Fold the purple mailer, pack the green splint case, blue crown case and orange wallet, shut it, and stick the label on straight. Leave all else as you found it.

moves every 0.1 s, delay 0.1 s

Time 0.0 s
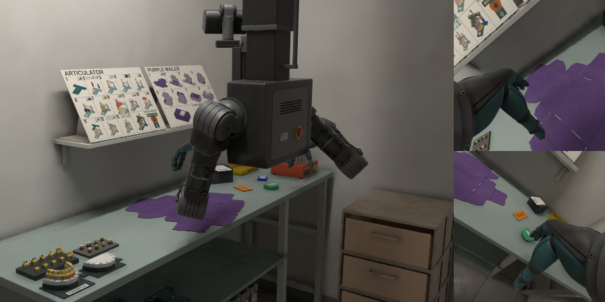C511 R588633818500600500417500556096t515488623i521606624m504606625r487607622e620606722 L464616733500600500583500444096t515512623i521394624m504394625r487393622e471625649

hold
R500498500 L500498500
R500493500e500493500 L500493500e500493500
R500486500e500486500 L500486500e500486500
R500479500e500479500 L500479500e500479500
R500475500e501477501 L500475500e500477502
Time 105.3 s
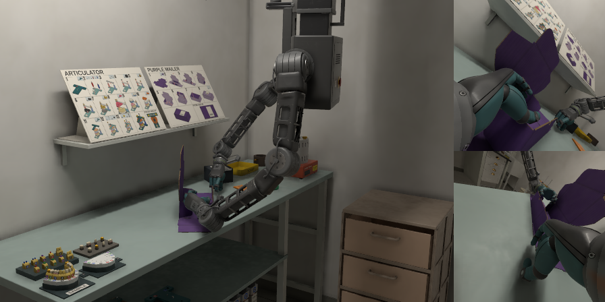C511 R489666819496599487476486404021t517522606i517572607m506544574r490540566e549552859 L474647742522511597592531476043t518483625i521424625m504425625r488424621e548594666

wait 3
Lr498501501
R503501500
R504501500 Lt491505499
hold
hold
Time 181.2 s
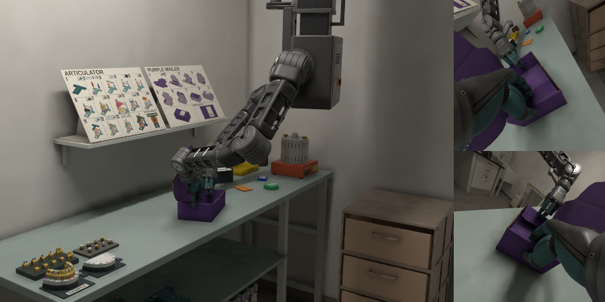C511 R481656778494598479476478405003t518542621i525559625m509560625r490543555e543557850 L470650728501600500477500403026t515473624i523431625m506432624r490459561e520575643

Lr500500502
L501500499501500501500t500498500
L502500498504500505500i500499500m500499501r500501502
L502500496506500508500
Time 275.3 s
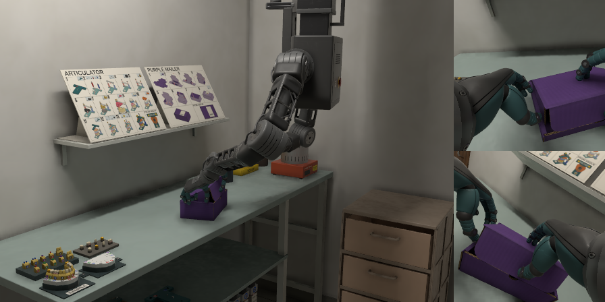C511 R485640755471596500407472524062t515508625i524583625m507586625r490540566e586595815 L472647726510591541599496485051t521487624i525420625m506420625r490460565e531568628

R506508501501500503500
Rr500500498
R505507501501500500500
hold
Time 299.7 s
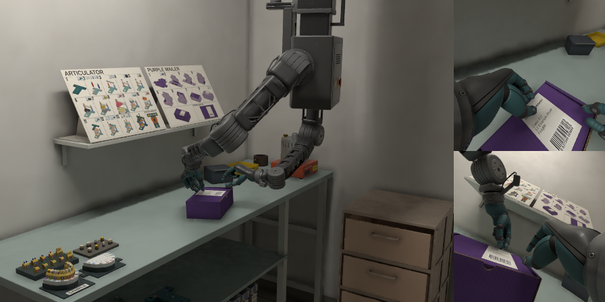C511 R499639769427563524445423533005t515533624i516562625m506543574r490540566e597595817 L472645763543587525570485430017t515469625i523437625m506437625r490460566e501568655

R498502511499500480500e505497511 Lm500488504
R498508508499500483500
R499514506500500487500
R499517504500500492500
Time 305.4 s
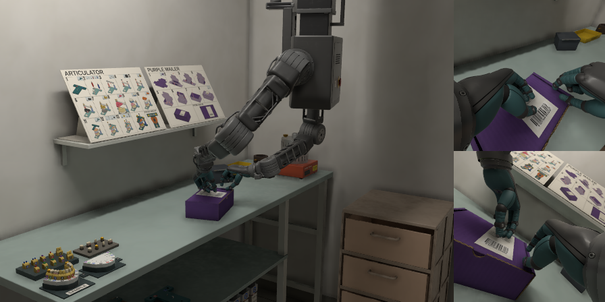C511 R498645774448582523425443534005t515532624i516562625m506543574r490540566e599594822 L486645760544587522567485427018t515469625i523437626m507435626r490460566e506569649

Rt505479502 L528507491m499497503
L528507491m499498502
L524507492m499500502
Lm499503501
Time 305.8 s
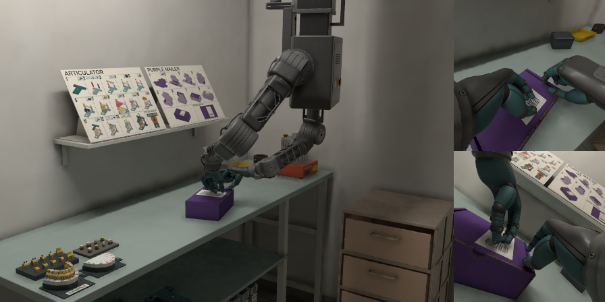C511 R498645774448582523425443534005t515532624i516562625m506543574r490540566e599594822 L493645757543587523567486427020t515469625i523437626m507430627r490460566e510569645

Rt505480503 Lm499502501
Rt504479503 Lm499501501
Lm499502501
R503507499t504480503 L506505496m500502500
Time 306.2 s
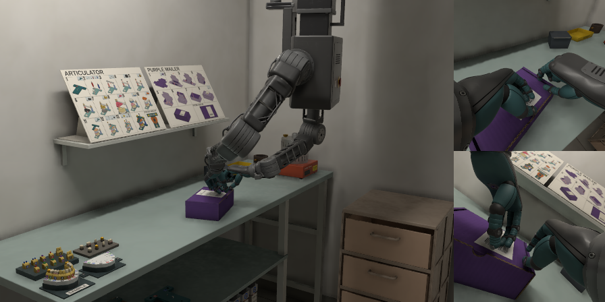C511 R498645774448582523425443534005t516533624i516562625m506543574r490540566e599594822 L497645757544587523567485427018t515469625i523437626m506435627r490460566e511569644

R503502499 L505500496
R503495498 L505493496
R502484497 L503480498
R501476498t500487501 L501472500m500501499
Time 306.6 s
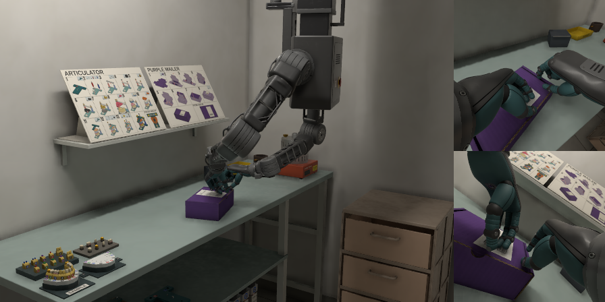C511 R499644774448583523424444534010t518527625i516562625m506543574r490540566e600594823 L498644756545587521566484427017t515469625i523437626m506437627r490460566e511569643

R500480500t498502500 L500478501
R500491501t496514498
Rt497516498
Rt498512498
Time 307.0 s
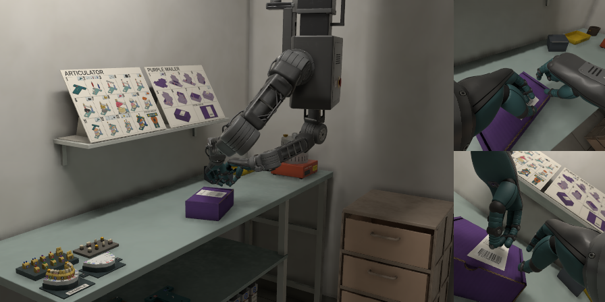C511 R499637774449583523424444534018t517520626i516562625m506543574r490540566e601593824 L498636756545587521566484427016t515469625i523437626m506438626r490460566e510567641

hold
R504498502500499500500t499488499i499514500 L496499494500500501500t500511500i500489500m500489500
R510494505500497500500t500483500i499518500 L489495483500500503500t500517500i500483500m500482500
R516492508500495499500 L483492474500500505500
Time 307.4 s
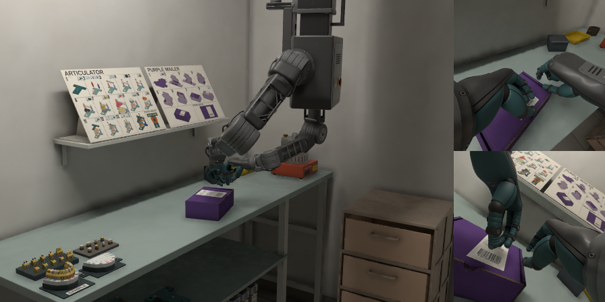C511 R499637774448583522424444533009t515529624i516564625m506543574r490540566e601593824 L498636756545587521566484427020t515471625i523435626m506436626r490460566e510566641

R517490509500495499500 L481491470500500506500
R517490510500495499500t500497500 L482491471500500506500
R517490510500495500500 L482491471500500506500
R517490510500495500500e510488524 L482491471500499505500
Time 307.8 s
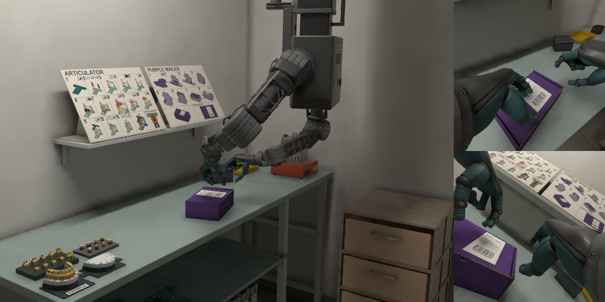C511 R505634777448583519422445529032t515515624i515579625m506543574r490540566e607590832 L491633746539590521567488427050t515485625i523421626m506420626r490460566e511559632

R517489510500495499500 L482491471500499505500
R516489511500496499500 L482491471500500505500
R517490511500496499500 L482491471499500506500
R517490510500495499500 L482491471499500506500
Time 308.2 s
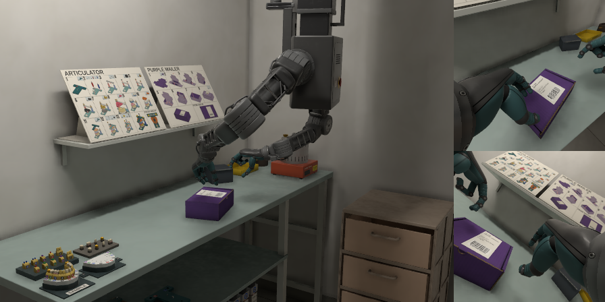C511 R512629781448584515419445523033t515514624i515579625m506543574r490540566e611585842 L483629733531593522569494428051t515486625i523420626m506420626r490460566e513550625

R517490510500495499500 L482491472500500505500
R516490510500495500500 L481491471500500505500
R516490510500495500500 L481491471500499505500
R513492507 L486493477500499504500
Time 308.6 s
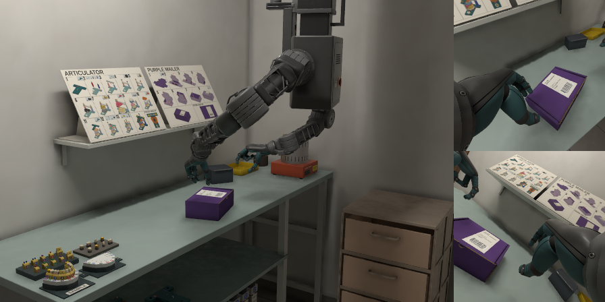C511 R519625785448584512417446517033t515514624i515579625m506543574r490540566e615578850 L475626721524595521569499428051t515486625i523420626m506420626r490460566e515541619

R508496504500498499500 L493497488
R502499501 L498499497500500501500
R499500500500500500500
R499500500
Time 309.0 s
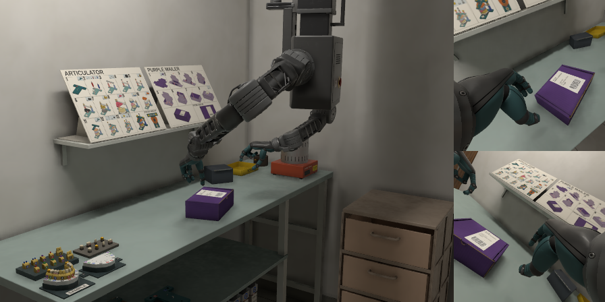C511 R523622787448585510416447514033t515514624i515579625m506543574r490540566e617574854 L471624715520596522570502428051t515486625i523420626m506420626r490460566e517536617

hold
hold
hold
hold
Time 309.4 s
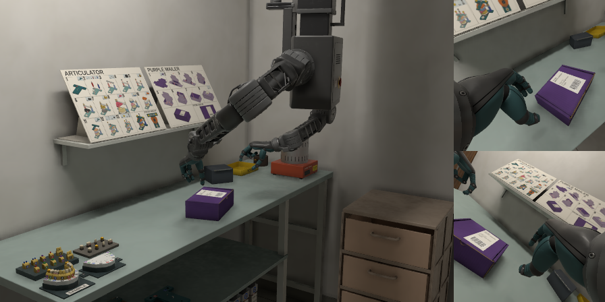C511 R523622787448585510417447514033t515514624i515579625m506543574r490540566e617574854 L471624716520596522570502428051t515486625i523420626m506420626r490460566e517536617

hold
hold
hold
hold
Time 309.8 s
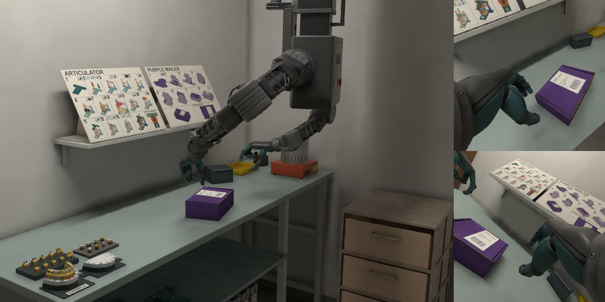C511 R523622787448585510417447514033t515514624i515579625m506543574r490540566e617574854 L471624716520596522570502428051t515486625i523420626m506420626r490460566e517536617

hold
hold
hold
hold
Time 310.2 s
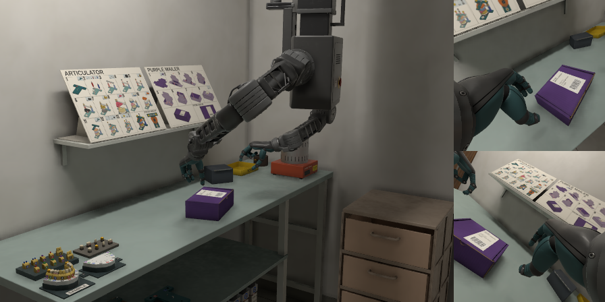C511 R523622787448585510417447514033t515514624i515579625m506543574r490540566e617574854 L471624716520596522570502428051t515486625i523420626m506420626r490460566e517536617

done
